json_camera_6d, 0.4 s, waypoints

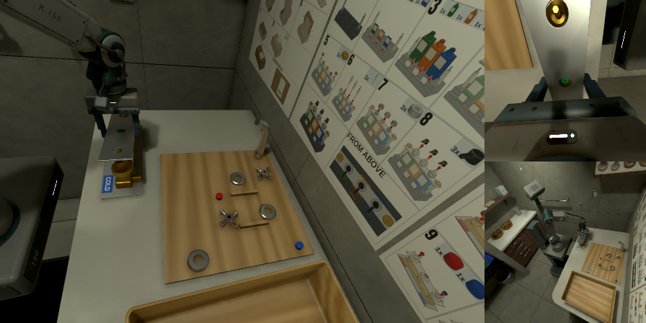R -327 -80 641, -18 69 70, -94 8 -32, 69. Base. Camera 1432, 19 -69 -70
{"arm": {"position": [-0.327, -0.080, 0.641], "rotation": [0.276, 0.718, -0.639, -0.944, 0.078, -0.320], "gripper": 0.069}, "base": [0.000, 0.000, 0.000]}

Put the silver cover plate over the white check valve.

{"arm": {"position": [-0.326, -0.077, 0.642], "rotation": [0.276, 0.714, -0.643, -0.944, 0.075, -0.323], "gripper": 0.059}, "base": [0.000, 0.000, 0.000]}
